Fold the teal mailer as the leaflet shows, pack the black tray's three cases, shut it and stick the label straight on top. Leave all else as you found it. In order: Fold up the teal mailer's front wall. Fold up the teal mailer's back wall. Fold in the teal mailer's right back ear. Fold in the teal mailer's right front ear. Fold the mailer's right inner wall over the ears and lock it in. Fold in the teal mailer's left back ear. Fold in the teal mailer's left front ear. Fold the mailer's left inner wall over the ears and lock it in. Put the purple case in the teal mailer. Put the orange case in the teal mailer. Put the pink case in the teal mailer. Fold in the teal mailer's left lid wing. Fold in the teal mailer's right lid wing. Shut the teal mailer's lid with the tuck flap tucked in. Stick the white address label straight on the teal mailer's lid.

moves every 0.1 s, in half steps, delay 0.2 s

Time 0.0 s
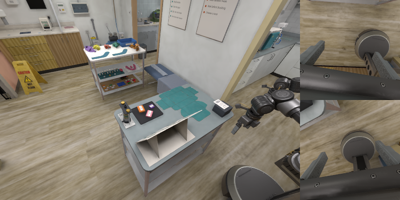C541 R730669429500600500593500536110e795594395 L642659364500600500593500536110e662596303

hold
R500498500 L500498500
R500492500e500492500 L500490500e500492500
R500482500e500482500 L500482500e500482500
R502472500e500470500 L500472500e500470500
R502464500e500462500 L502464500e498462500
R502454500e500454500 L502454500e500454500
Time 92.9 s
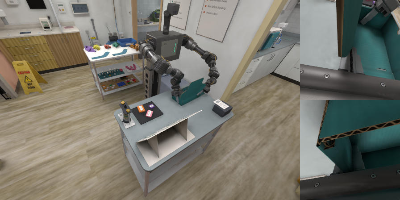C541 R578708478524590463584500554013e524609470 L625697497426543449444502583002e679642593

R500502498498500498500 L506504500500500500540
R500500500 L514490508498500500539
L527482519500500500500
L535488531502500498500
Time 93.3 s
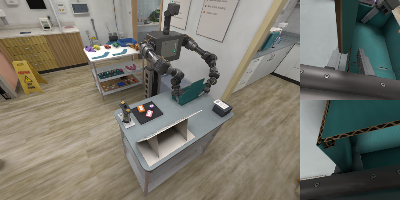C541 R578708478524590463584500554009e524609470 L626697498426543449444503583048e680642594

L533504537506502496500
L525522541510504492500
L515532546514506488500
L492534552517504479500
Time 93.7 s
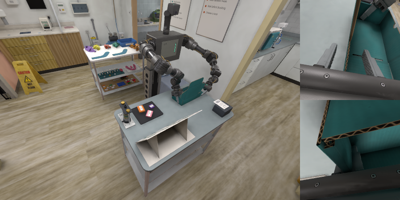C541 R578708479525589463584500554009e524609470 L632697503427546450444502583058e683640598

L468532557519502475500
L444522548513502480500e506490510
L429516530508502490500
L418510497
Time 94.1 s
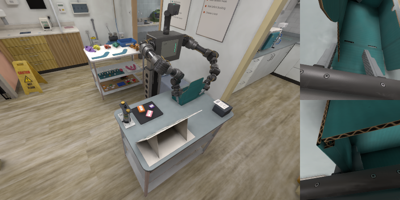C541 R578708479524590463584500555009e523609470 L628703514433561457446500584059e685637602

L417508469
L430504448500500500500
L448504444
L470502449
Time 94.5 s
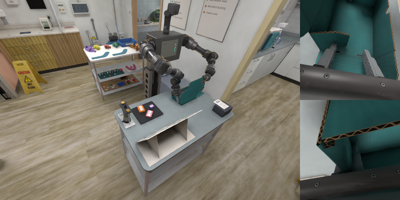C541 R578708478524590463584500555009e524609470 L614704510434563458446500584058e681640595

L485500458
L495500476
hold
hold
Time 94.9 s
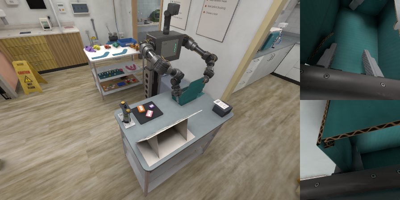C541 R578708478524590463585500553009e524609470 L609704502434563458446500584058e677641587

hold
L525492527502500498491
L550482556502500496500e540470553
L567464576504500492500
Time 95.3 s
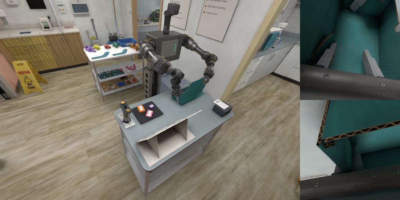C541 R578708478524590463584500554009e524609470 L609704502434563458446500584058e677641587

L559450576506502490460
L540440569510502486460
L520440565513502482465
L492456576517500477500
